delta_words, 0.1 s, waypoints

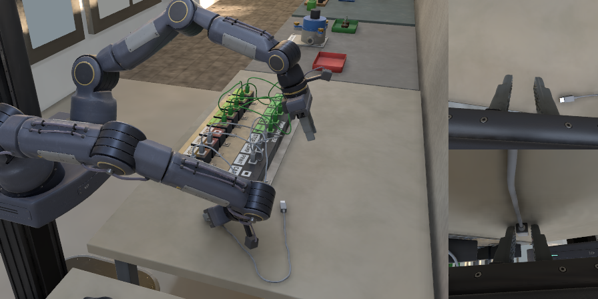R -33 737 931, -47 64 61, -79 0 -61, 22. L 233 585 1091, 38 92 -10, -25 0 -97, 30. Base. Camera 754, 0 50 86, 100 0 0

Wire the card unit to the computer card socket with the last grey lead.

R right 1 tipaway 0 close 22 L away 1 B500500500
